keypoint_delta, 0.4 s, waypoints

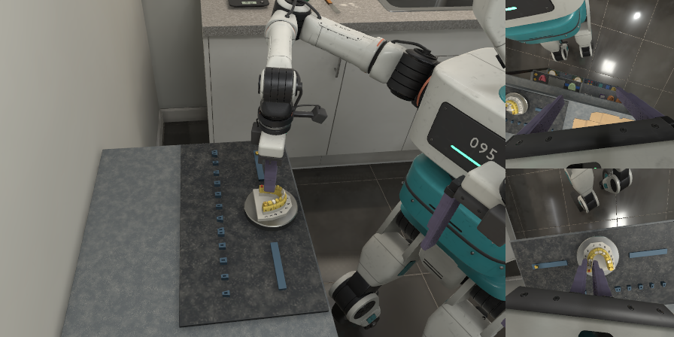R 58 647 618, 0 100 1, -15 1 -99, 13. L 319 491 293, 0 100 0, 51 0 -86, 128. Camera 1584, 2 70 72, 100 -3 0

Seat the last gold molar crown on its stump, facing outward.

R501487502500498515494500494 L500500500
